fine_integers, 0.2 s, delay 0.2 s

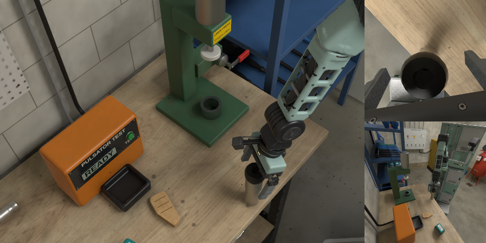R 693 -120 140, 25 6 -97, 26 -97 0, 110. Camera 842 479 1188, 3 -60 -80, -100 3 -6
69307,-12001,13961,-30573,-4031,-3975,11000

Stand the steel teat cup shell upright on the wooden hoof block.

69461,-11956,13205,-30583,-4041,-4016,7000
